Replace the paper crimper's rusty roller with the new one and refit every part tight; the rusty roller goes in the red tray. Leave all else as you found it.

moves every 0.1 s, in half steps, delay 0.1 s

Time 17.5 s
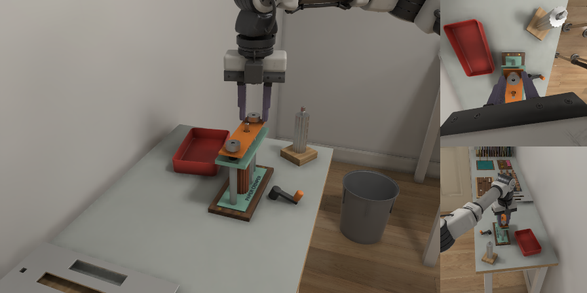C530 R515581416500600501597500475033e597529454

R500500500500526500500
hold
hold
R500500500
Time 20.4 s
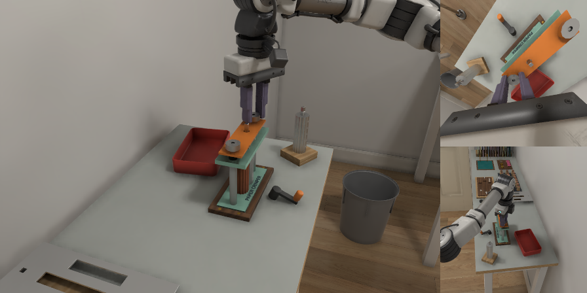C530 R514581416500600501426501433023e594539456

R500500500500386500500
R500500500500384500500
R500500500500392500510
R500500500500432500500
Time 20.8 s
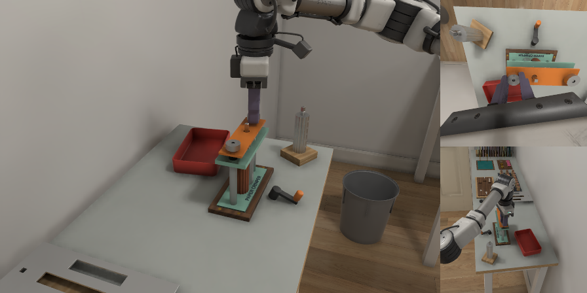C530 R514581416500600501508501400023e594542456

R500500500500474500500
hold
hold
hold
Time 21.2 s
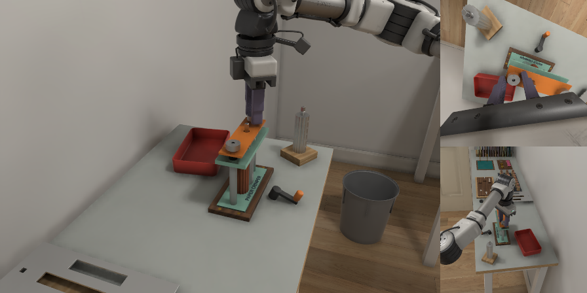C530 R514581416500600501520501402033e593542456

R500500500500508500500
R500500500500546500500
R500500500500588500500
R500500500500612500500
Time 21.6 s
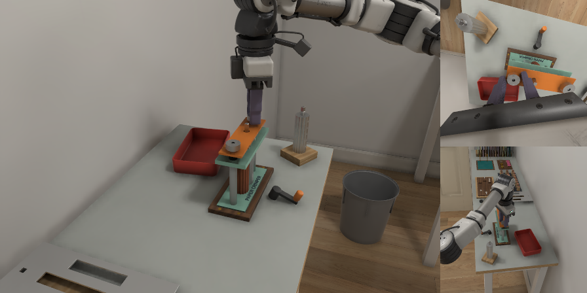C530 R514581416500600501497501400033e594542456

R500500500500616500500
R499500502500616500500
R498498499499616502500
R500498500500616500500
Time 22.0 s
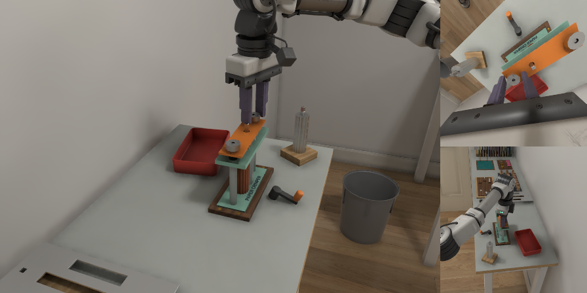C530 R514581416500600501424501435033e595537456

R500500500500616500500
R500500500500616500500
R500500500499616502500e512466494
R500500500499616502500
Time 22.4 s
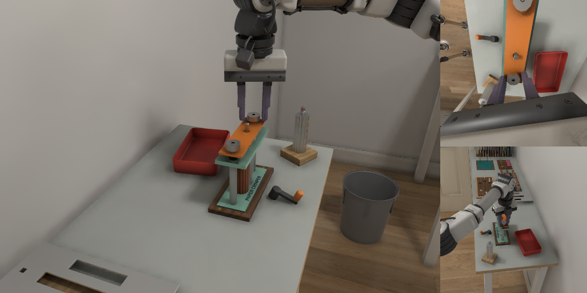C530 R514581416500600501401500515033e596532454

R500500500500616500500e501494498
R500500500500616500500
R498500499500614500500e500500500
R500498500500616500500e499506502
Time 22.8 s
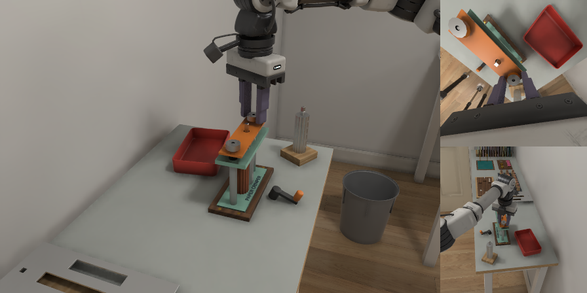C530 R514581416500600501454499589033e597528453

R500500500500616500500
R502502501500616500500e502502501
R500500500500616500500e500504503
R500500500500616500500
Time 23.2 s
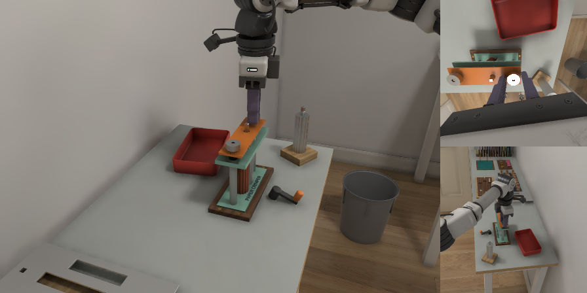C530 R514581416500600501536499593033e597529454

R500500500500616500500e500500500
R500498500500616500500
R500500500500616500500e498500499
R500500500500616500500e499506502
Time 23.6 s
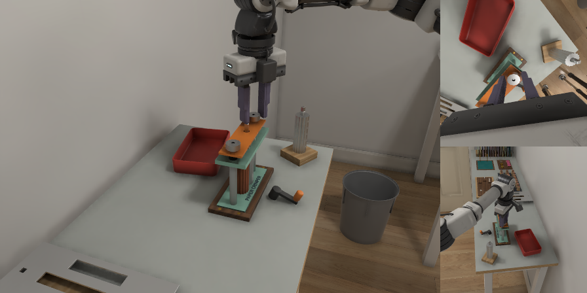C530 R514581417500600501590499544033e597528453

R500500500500616500500
R499500502500616500500e502500501
R500498500500608500467e498508503
R501502498498568499500
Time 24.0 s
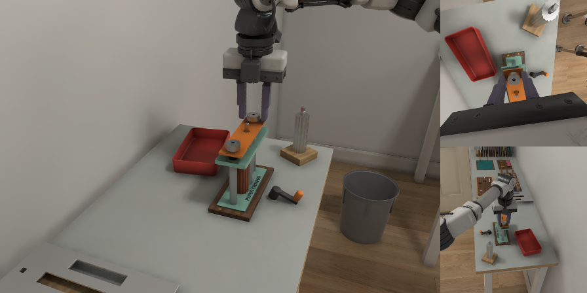C530 R514580416500600501593500463033e597528453

R500502500500526500500
hold
hold
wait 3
R500500500500452500500
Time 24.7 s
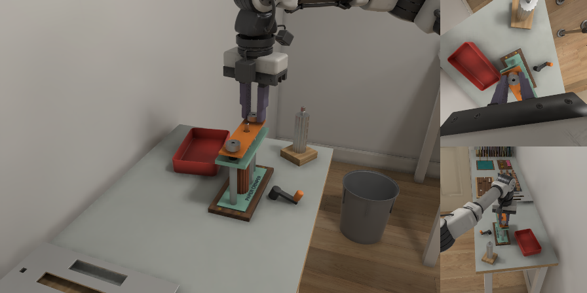C530 R514581416500600500583500444023e597529454

R500500500500406500500
R500500500500386500500
R500500500500384500500
R500500500500384500500
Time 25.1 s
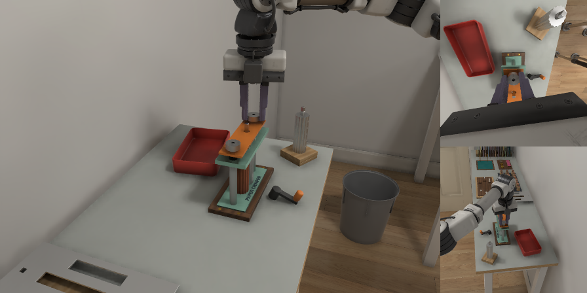C530 R514581416501600501600499506023e596533455

R500500500500384500500
R499500502500384500500
R499500502500384500500
R500500500499384502500e500508503
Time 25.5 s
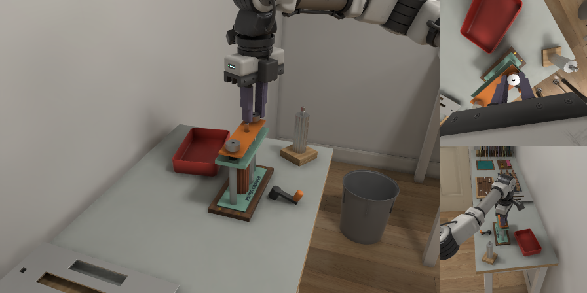C530 R514581416501600501570499572023e595537455

R500500500499384502500e502500501
R500500500500384500500
R500500500500384500500
R500500500500384500500e503494500
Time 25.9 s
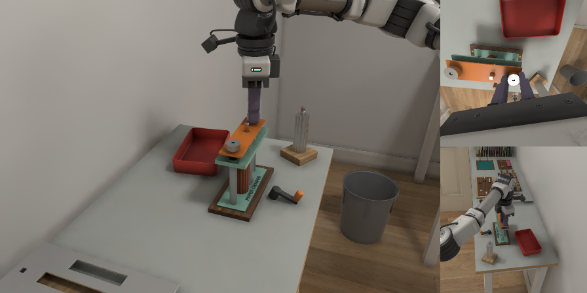C530 R514580416500600501493499600023e594538456

R500500500500384500500
R500500500500384500500
R500500500500384500500e500498500
R500500500500384500500e504486498
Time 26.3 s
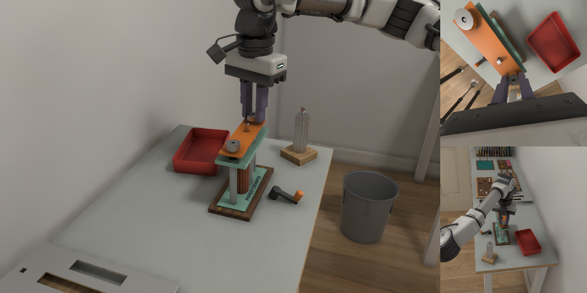C530 R514580416500600501421499561023e594539456

R500500500500384500500
R500500500500382500500
R500498500500382500500e500496500
R500498500500384500500e501488498
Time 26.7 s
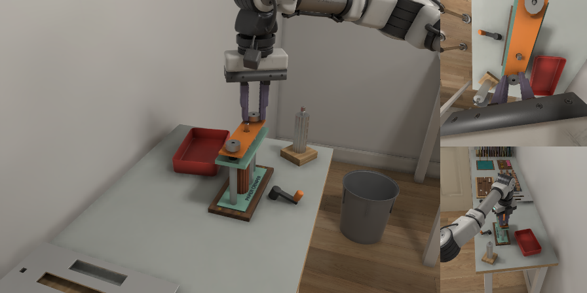C530 R514580416500600501405500470023e594539456

R500498500500384500500
R500498500500384500500e498502499
R500498500500384500500e500492497
R500498500500384500500
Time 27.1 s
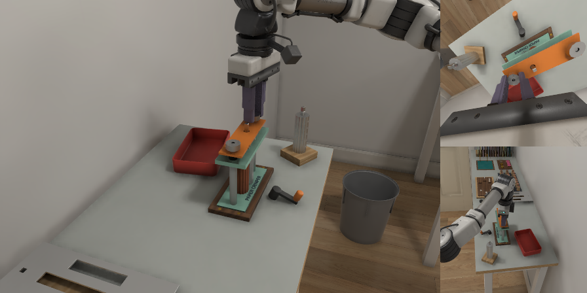C530 R514580416500600501450501413023e594539456

R500498500500392500510
R500498500500430500500
hold
R500500500500496500500
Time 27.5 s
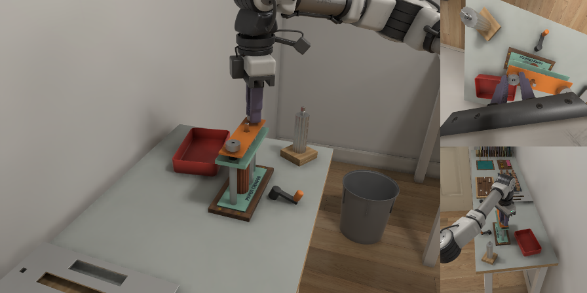C530 R514580416500600501519501402030e594540456

R500502500500508500500
R500502500500548500500
R500500500500590500500
R500500500500610500500
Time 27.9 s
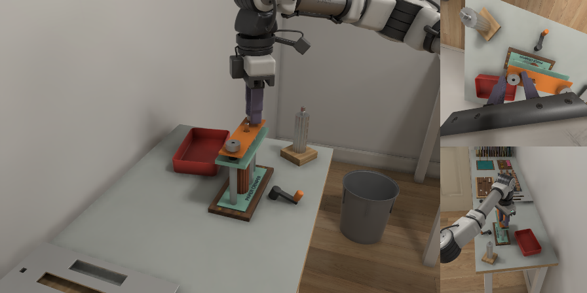C530 R514580416500600501498501400033e594539456

R500500500500614500500e508472496
R500500500500616500500
R500498500500616500500
R500500500500616500500
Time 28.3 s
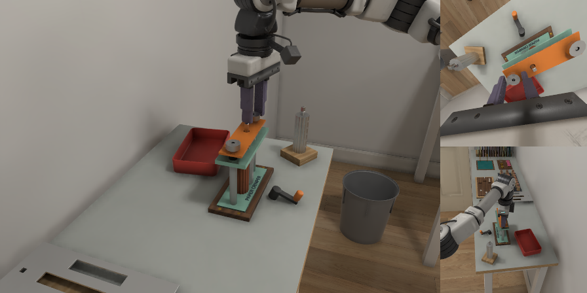C530 R514580416500600501432501427033e595534455

R500500500500616500500
R500500500500616500500
R500498500499616502500e504490498
R500500500499616502500
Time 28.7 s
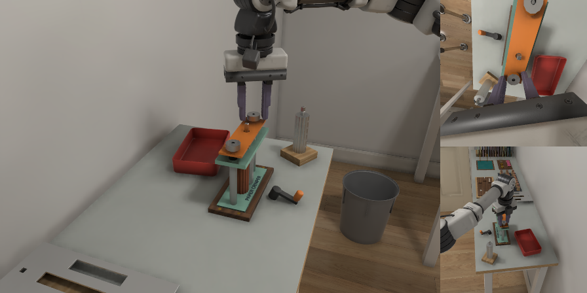C530 R514580416500600501400500503033e597529453

R500500500500616500500e501496498
R500500500500616500500e497504500
R500500500500616500500
R500500500500616500500e499504502
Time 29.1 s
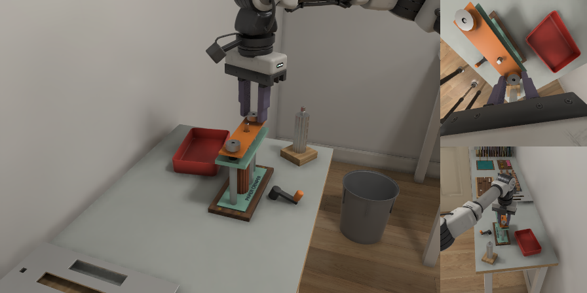C530 R514580416500600501444499583033e597528453

R500498500500616500500e499506502
R500502500500616500500
R500500503500616500500e499504502
R500498500500616500500
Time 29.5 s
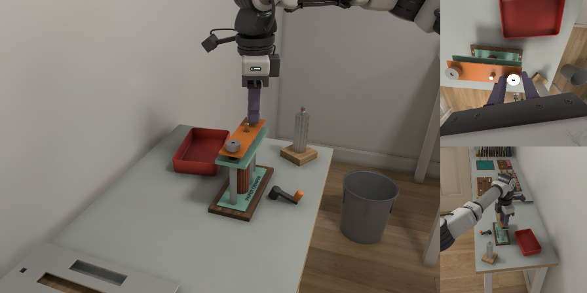C530 R514580417500600501515499599033e597527453

R500502500500616500500e499506502
R500500500500616500500e499504502
R501500498500616500500
R500500500500616500500e500500500
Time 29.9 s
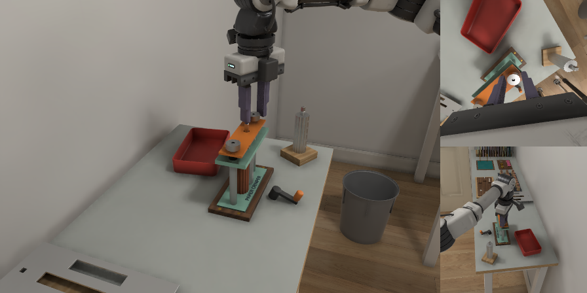C530 R514580416500600501584500554033e597529454

R500500500500616500500e500502500
R500500500500616500500
R500500500500608500467
R500500500500568500500
